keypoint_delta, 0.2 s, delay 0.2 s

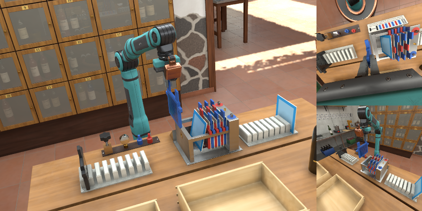R -21 583 1310, -1 100 0, 96 1 27, 8. Base. Camera 1829, -5 46 88, 99 12 0

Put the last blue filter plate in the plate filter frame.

R568530521508501502494501498 B500500500
